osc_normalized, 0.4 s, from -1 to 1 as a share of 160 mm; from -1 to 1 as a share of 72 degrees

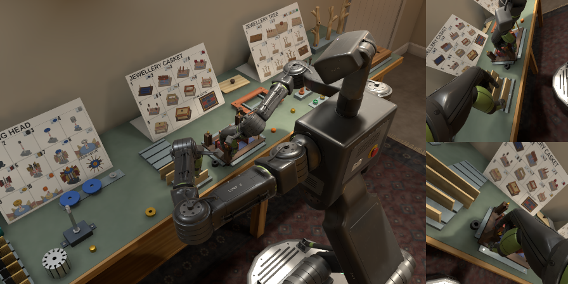R 417 87 64, 4 0 -100, 100 -1 4, 21, tips 15 21 124, 15 72 126, 6 43 75, -10 41 65, -21 39 59. L 371 279 124, -1 -1 -100, -64 77 0, 18, tips 15 -24 124, 15 -70 126, 7 -43 74, -10 -40 66, -22 -39 60. Base. Camera -391 886 1125, 56 -50 -67, -67 -74 -1

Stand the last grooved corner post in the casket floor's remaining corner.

[0.039, -0.052, 0.371, 0.000, 0.001, 0.129, 0.33, 0.000, 0.000, 0.000, 0.000, 0.000, 0.000, 0.001, 0.005, -0.008, 0.000, -0.006, 0.005, 0.000, 0.000, 0.000, -0.001, 0.002, 0.000, 0.000, 0.000, 0.000, 0.62, 0.000, 0.000, 0.000, 0.000, 0.000, 0.000, 0.000, 0.000, 0.000, 0.000, 0.000, 0.000, 0.000, 0.000, 0.000, 0.000, 0.000, 0.000]
